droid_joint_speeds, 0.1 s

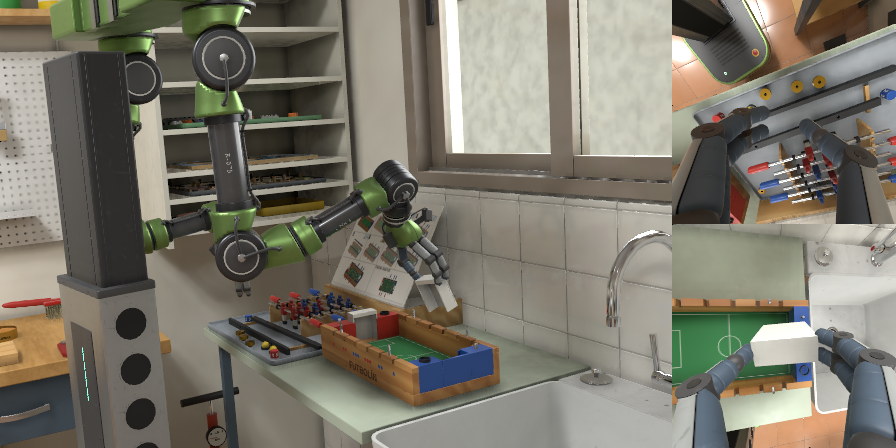R joints 28 -6 121 35 -104 71, 463 -359 243, 38 -24 -89, -13 -97 21, 64, tips 0 -40 145, 12 41 146, -12 41 146. L joints -9 -23 123 -36 -81 -116, 349 243 157, 0 0 -100, 58 82 0, 33, tips 0 26 145, 12 -24 147, -12 -24 146. Torso joints 837. Base. Camera -653 -1521 589, 60 79 -13, 79 -61 -7

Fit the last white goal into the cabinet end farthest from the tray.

[0.12, 0.17, -0.14, 0.06, 0.17, 1.04, 0.61, 0.000, 0.000, 0.000, 0.000, 0.000, 0.000, 0.000, 0.000, 0.000, 0.00, 0.00, 0.00, 0.00, 0.00, 0.00, 0.74, 0.000, 0.000, 0.000, 0.000, 0.000, 0.000, 0.000, 0.000, 0.000, 0.000, 0.000, 0.000, 0.00]
